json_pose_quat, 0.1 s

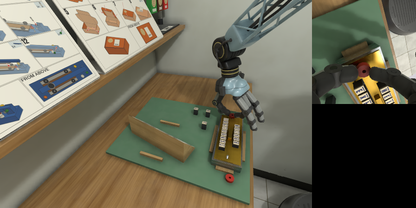R 655 -20 61, -21 7 -98, -88 42 22, 16, tips 0 -21 158, 30 95 176, 0 18 160, -30 95 176. Camera 696 589 511, 37 -74 -56, -91 -40 -8
{"arm": {"position": [0.655, -0.020, 0.061], "rotation": [0.068, 0.532, -0.840, -0.085], "gripper": 0.016, "thumb": [0.000, -0.021, 0.158], "index": [0.030, 0.095, 0.176], "middle": [0.000, 0.018, 0.160], "ring": [-0.030, 0.095, 0.176]}}

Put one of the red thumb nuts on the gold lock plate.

{"arm": {"position": [0.655, -0.020, 0.058], "gripper": 0.001, "thumb": [0.000, -0.016, 0.156], "middle": [0.000, 0.010, 0.156]}}
